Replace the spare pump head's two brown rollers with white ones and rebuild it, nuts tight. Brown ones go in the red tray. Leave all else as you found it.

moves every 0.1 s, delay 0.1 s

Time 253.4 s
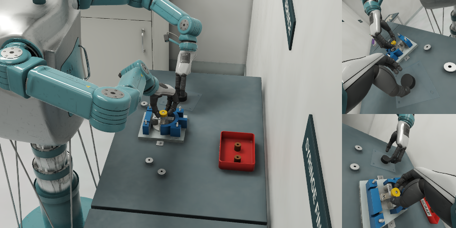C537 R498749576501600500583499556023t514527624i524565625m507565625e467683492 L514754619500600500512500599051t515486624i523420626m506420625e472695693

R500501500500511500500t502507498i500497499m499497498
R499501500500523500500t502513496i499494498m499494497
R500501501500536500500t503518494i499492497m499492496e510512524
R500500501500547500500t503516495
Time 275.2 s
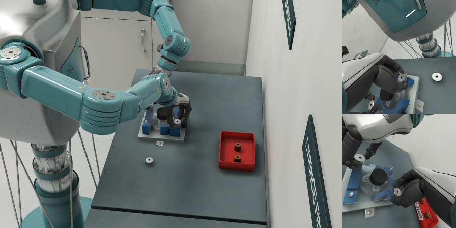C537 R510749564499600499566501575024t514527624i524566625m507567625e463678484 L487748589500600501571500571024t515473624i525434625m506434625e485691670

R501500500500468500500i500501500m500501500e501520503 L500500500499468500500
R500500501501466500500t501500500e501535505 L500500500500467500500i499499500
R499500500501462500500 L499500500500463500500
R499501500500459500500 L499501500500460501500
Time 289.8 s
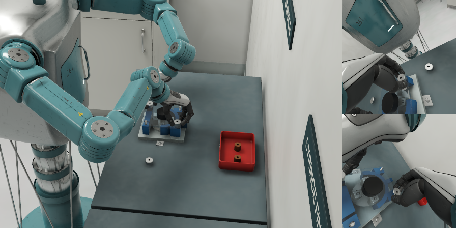C537 R510749564500600501596500528017t514531624i524562626m507563625e459703487 L487749589500600499598501521016t517469624i525438626m506438625e489690657

hold
R501499500 L501499499501501499500
R501499500500500500500
hold
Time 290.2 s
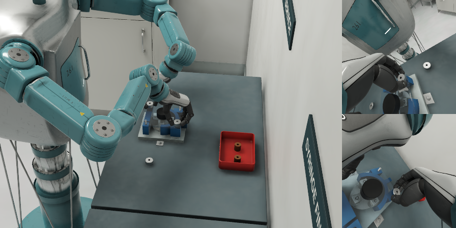C537 R510749564500600500597500523017t515530624i524562626m507562625e460704489 L487749589500600500599500516016t516469624i525438626m506438625e489690654

Rt502510497i499494498m500496498 Lt499492498i498506498m500504498
Rt500502500i500499500m500499500 L501499499500499500500t500499500i500501500m500501500
R501499500500494500500t500499500i500501500m500501500 L501499499500493500500t500501500i500499500m500499500
R501499500500480500500t500499500i500502500m500502500 L500500500501480500500t500501500i500499500m500499500
R500500499499466500500t500499500i500503500m500503500 L500500500501467500500t500502500i500499500m500498500e496499529
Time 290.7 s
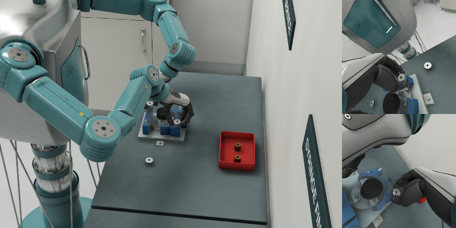C537 R510749564501600500595499530020t515528625i524563626m507563625e460704489 L487749589500600499597500523020t517471624i525436626m506436626e489690655

R500501500499456501500t500499500i500503500m500503500e498476484 L500500500500457500500t500503500i500498500m500498500
R499502500500452501500t500497500i500504500m500503500e505461489 L500500501500452500500t500504500i500497500m500497500
R501500499501454500500e508463496 L500500501500454500500t500502500
R502499498500458500500t500499500i500503500m500502500 L499500500500458500500t499500500i499497499
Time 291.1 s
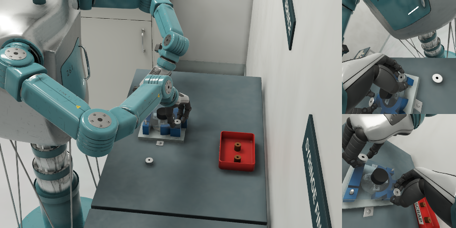C537 R510749564500600499559501581026t515526625i524567626m507567625e460694483 L487749589500600501565499576026t516474624i525433626m506433626e486689670

R501500499500460500500 L499500499499459500500t499500500i499499499m500499500
R500500500500460500500e511507518 L500500500499460500500
R500501500500460500500 L500499501500461501500e493497515
R500500501500460500500i500499500 L499500500500461501500
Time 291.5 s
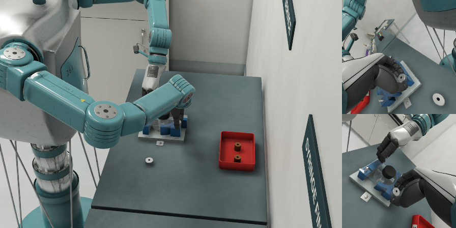C537 R510749564501600499504501600028t515525625i524569626m507568625e463691487 L487749589501600501511499599027t516474624i524432625m506432626e482685681

R500501500500459500500 L499500499500459500500
R500500500500458500500e518498539 L500500500500457500500
R500500500499454500500 L501500500499453499500
R501500500499448499500 L501500499499448499500
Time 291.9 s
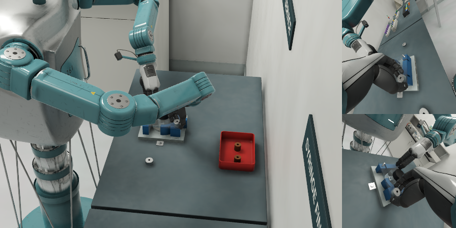C537 R510749564500600500446500584028t515525625i524568626m507568625e470693501 L486749589499600501453499588027t516474624i524432625m506432625e480689683

R500501501499447500500 L501499499499447499500
R500500500499454500500 L501499499500453500500
R500500499499467500500 L500500499500466500500
R500500499499484499500 L500500500501483499500
